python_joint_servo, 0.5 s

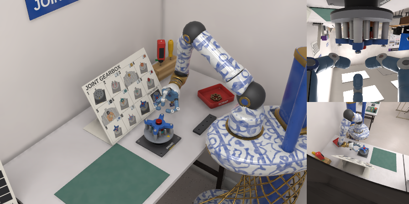R joints 50 52 -17 112 66 100 130, 379 -170 137, 56 81 -15, -67 56 50, 29, tips 0 -23 132, 20 11 132, -19 11 132. Torso joints 581. Base. Camera 662 1025 1148, -16 -77 -62, -98 20 0
arm.servo_j([0.876, 0.911, -0.299, 1.958, 1.150, 1.752, 2.261])
arm.gripper.move(0.029)
arm.move_thumb(0.000, -0.023, 0.132)
arm.move_index(0.020, 0.011, 0.132)
arm.move_middle(-0.019, 0.011, 0.132)
torso.move(0.581)
base.move(0.000, 0.000, 0.000)

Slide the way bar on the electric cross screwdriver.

arm.servo_j([0.809, 0.737, -0.388, 1.892, 0.964, 1.691, 2.266])
arm.gripper.move(0.048)
arm.move_thumb(0.000, -0.032, 0.132)
arm.move_index(0.028, 0.016, 0.132)
arm.move_middle(-0.028, 0.016, 0.132)
